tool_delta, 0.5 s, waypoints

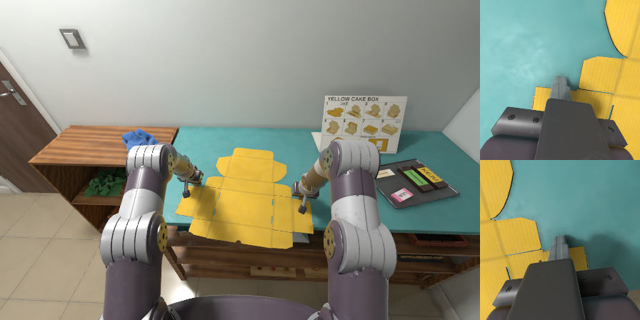R 267 730 533, 8 92 38, 99 -1 -17, 0. L -203 730 607, 7 92 38, 99 0 -17, 0. Base. Camera 1547, 0 69 72, 100 0 0

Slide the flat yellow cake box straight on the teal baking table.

R479494496505487488501 L430496471505488488501
